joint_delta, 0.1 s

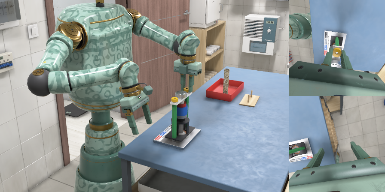R joints 53 66 -53 116 95 -101 76, 454 -334 183, 30 1 -96, 0 -100 -1, 85. L joints 70 7 -60 85 120 -145 -151, 470 17 215, 0 0 -100, 100 -9 0, 25. Torso joints 422. Base. Camera 1056 -1315 753, -48 80 -37, 86 51 -2

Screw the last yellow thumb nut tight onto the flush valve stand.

R501499500499500499500500 L526514463501494556659513 B500500500
